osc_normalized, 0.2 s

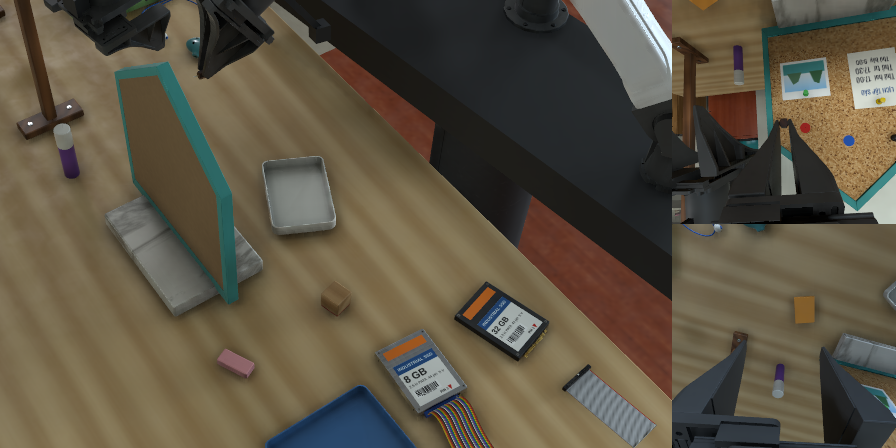R 399 -300 176, -5 -4 -100, -5 100 -4, 75. L 394 -161 200, 80 -17 -57, 20 98 0, 9. Camera 958 629 1083, -45 -44 -77, -73 68 4

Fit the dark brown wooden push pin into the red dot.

[0.000, 0.000, 0.000, 0.000, 0.000, 0.000, -1.00, 0.091, -0.030, 0.028, 0.015, 0.003, 0.041, 0.81]
